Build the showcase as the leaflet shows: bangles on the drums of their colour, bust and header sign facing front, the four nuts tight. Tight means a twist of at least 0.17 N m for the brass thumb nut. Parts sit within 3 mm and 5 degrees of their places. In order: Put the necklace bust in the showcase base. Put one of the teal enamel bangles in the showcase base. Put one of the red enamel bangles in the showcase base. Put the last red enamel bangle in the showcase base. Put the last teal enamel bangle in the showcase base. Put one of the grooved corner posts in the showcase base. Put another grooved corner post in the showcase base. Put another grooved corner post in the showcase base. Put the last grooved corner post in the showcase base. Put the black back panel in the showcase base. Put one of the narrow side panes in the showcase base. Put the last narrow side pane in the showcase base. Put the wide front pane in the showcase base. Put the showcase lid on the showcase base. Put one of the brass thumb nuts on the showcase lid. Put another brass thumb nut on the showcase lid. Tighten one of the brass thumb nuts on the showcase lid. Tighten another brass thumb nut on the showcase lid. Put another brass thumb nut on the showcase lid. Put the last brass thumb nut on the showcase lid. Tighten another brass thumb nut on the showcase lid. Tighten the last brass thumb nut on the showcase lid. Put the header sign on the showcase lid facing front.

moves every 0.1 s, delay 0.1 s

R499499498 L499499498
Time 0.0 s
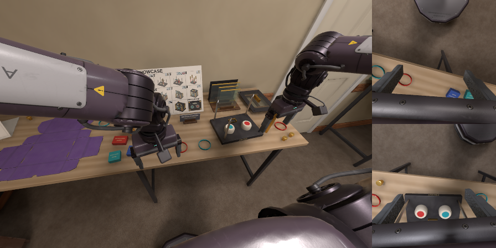C546 R588604342500600500406500465110e609514273 L479603305500600500406500465110e436491251 E479546

L495499496500497500500
L487498493500492500500
L476497489500485500500
L465496484500478500500e467501490
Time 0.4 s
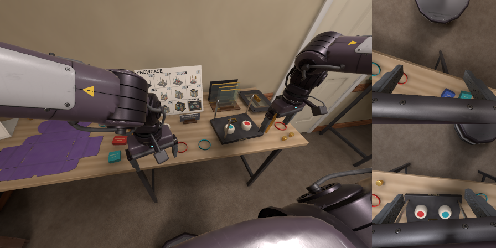C546 R588604342500600500406499465110e609514273 L475603304500600500410500457110e434491250 E479546

L456496480500473500500e449509489
L449495478500468500500e440516484
L446495477500466500500e438522479
L445495475500465500500e441527474
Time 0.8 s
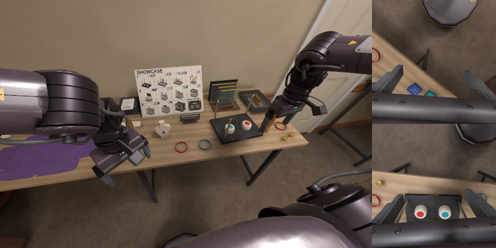C546 R588604342500600500406500465110e609514273 L455601296500600500437500423110e413494244 E479546

L445494475500465501500e447529470
L445494475500465501500e455530466
L449495477499468501500
L456496480499472501500
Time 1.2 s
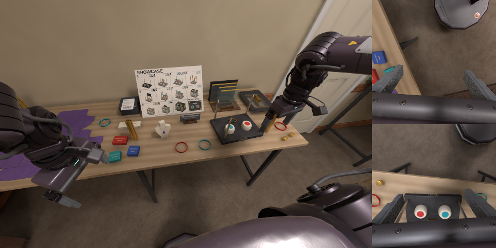C546 R588604342500600500406500465110e610514273 L432599286501600501484501401110e389507229 E479546

L466496485500478501500
L475497490500484500500
L484498493500490500500
L490498495500494501500
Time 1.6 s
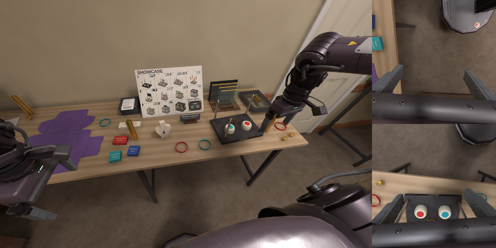C546 R588604342500600500406500465110e610514273 L418598280501600500514500401110e381514217 E479546

hold
L499499499
L500499499500500500500
R500499499
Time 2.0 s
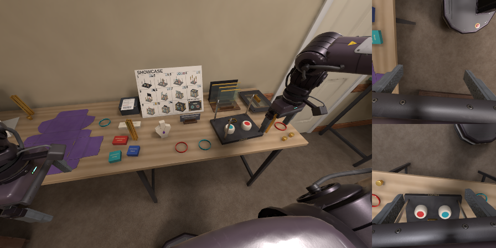C546 R588604342500600500406500465110e609514273 L416597279500600500518500402110e380515215 E479546

hold
L499500499
hold
R500500498
R499501497500500501500
R498502496500500502500
R497504495500500503500
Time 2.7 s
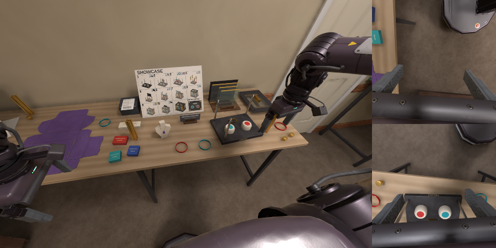C546 R588605342499600500406499465110e610515273 L416597280500600500518500402110e381515215 E479546

R496506494500499504500e508512497
R494508493500499506500e510515497
R491510493500499507500e510516497
R488511492500498507500e510518498
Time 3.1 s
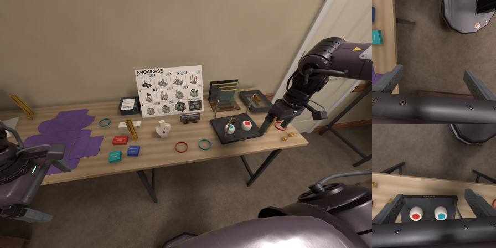C546 R587607340493600499407493464110e613519271 L416597280500600500518500402110e381515215 E479546

R484513492500497508500e510521499
R480514492500496509500e510523499
R475514492500495510500e510526501
R470513492500494511500e509528503
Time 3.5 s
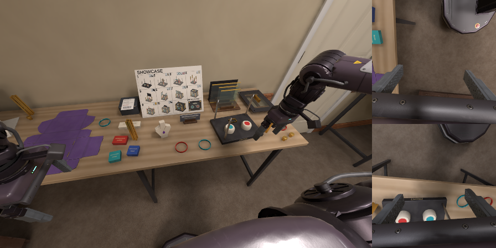C546 R580613338480598499410481460110e617527269 L416597280500600500518500402110e381515215 E479546

R465512491500492511500e507530506
R459511491500490511500e505532510
R454509491501489512500e502532512
R450506491501487512500e501531515
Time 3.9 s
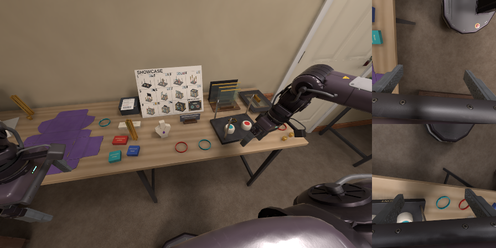C546 R565619335465593495420467450110e621540271 L416597280500600500518500402110e380515215 E479546

R448503490502486511500e497529519
R445500488502484510500
R444496487503482509500
R445494484504481508500e487520527
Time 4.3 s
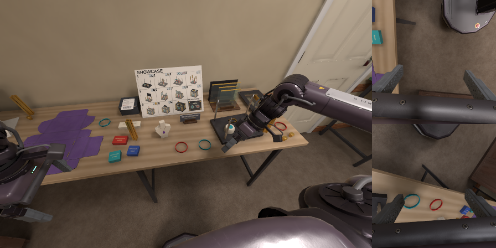C546 R542621331451586488439456434110e620552279 L416597280500600500518500402110e380515215 E479546

R447491483505481507500e485513528
R450489481506480506500e482508530
R454489479507479505500e480504531
R459489477508478503500e477499532
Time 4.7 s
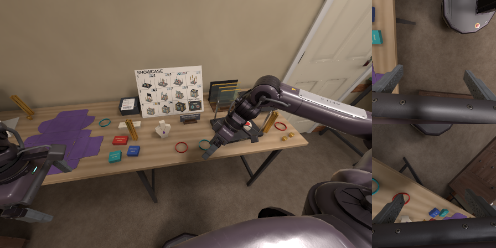C546 R518618324447582479467457416110e613558291 L416598279500600500518500402110e381515215 E479546

R465489477508478501500e475493530
R471491478509479499500e474487528
R477493479510480498500e474483524
R483494480510481497500e476479521
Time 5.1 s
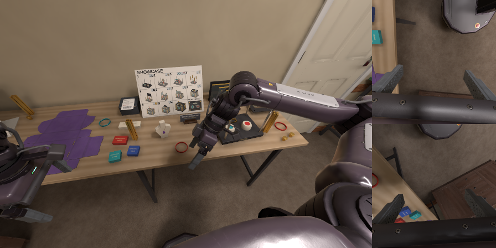C546 R503614314454585472498468405110e603556304 L416597279500600500518500402110e381515215 E479546

R489496483510482495500e475476519
R494498486510483494500e474472515
R498499490510484494500e476471511
R502499493510486493500e478472508
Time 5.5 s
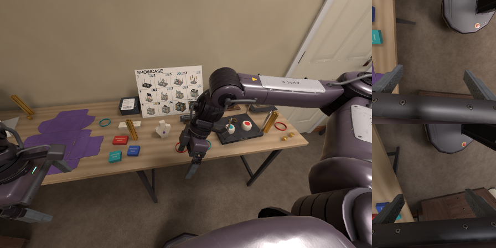C546 R497612307468592475523482404110e593545312 L417597279500600500518500402110e381515215 E479546

R506500495510487493500e480472504
R508500498510489493500e481472501
R509500501509491493500e482473499
R510500502508492493500e484477499
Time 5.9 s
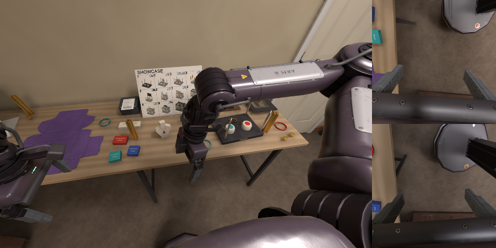C546 R499612305483597485540493409110e585532314 L417597279500600500518500402110e381515215 E479546

R510499503507493493500e486480498
R510499504506494494500e487481496
R510499504506495495500e490484496 L501499499
R508498503505497496500e492487497
